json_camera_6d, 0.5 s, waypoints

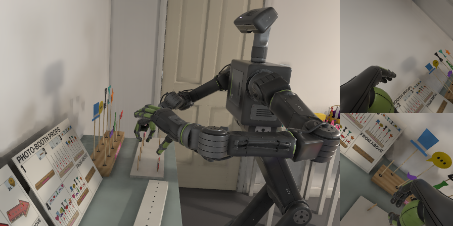R -118 119 1353, -15 95 26, -99 -14 -4, 17, tips 15 31 124, 24 63 125, 6 63 125, -10 40 66, -21 39 59. L -52 56 849, -62 42 66, 39 90 -21, 96, tips 15 12 123, 21 -106 124, 4 -106 125, -13 -107 122, -28 -104 102. Base. Camera 1371, 8 -97 -24
{"right": {"position": [-0.118, 0.119, 1.353], "rotation": [0.003, 0.261, -0.965, -0.989, -0.141, -0.041], "gripper": 0.017, "thumb": [0.015, 0.031, 0.124], "index": [0.024, 0.063, 0.125], "middle": [0.006, 0.063, 0.125], "ring": [-0.010, 0.040, 0.066], "little": [-0.021, 0.039, 0.059]}, "left": {"position": [-0.052, 0.056, 0.849], "rotation": [0.680, -0.132, 0.721, 0.392, 0.897, -0.205], "gripper": 0.096, "thumb": [0.015, 0.012, 0.123], "index": [0.021, -0.106, 0.124], "middle": [0.004, -0.106, 0.125], "ring": [-0.013, -0.107, 0.122], "little": [-0.028, -0.104, 0.102]}, "base": [0.000, 0.000, 0.000]}

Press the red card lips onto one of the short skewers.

{"right": {"position": [-0.043, 0.167, 1.337], "rotation": [0.008, 0.258, -0.966, -0.991, -0.128, -0.042], "gripper": 0.017, "thumb": [0.015, 0.031, 0.124], "index": [0.024, 0.063, 0.125], "middle": [0.006, 0.064, 0.125], "ring": [-0.010, 0.040, 0.066], "little": [-0.021, 0.039, 0.059]}, "left": {"position": [-0.052, 0.055, 0.849], "rotation": [0.679, -0.130, 0.722, 0.392, 0.897, -0.207], "gripper": 0.096, "thumb": [0.015, 0.012, 0.123], "index": [0.021, -0.106, 0.124], "middle": [0.004, -0.106, 0.125], "ring": [-0.013, -0.107, 0.122], "little": [-0.028, -0.104, 0.102]}, "base": [0.000, 0.000, -0.001]}
